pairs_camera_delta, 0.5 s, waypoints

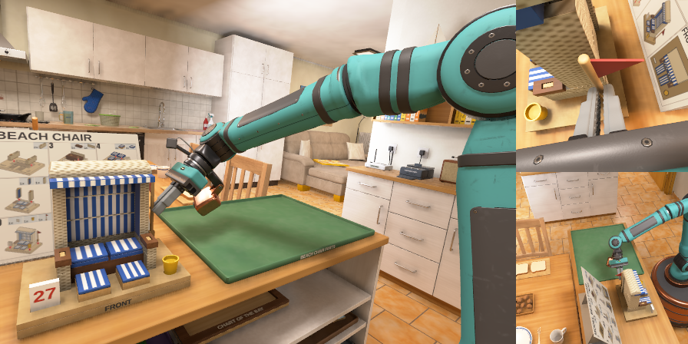R -235 84 644, -61 72 -32, -63 -20 76, 6. Base. Camera 1136, 9 -98 -18

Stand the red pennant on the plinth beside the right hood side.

position x=-1 y=+14 z=+3 rotation rx=-0.1 ry=-0.1 rz=+0.2 grip=-6 | base forward=+0 left=+0 turn_left=+0.0
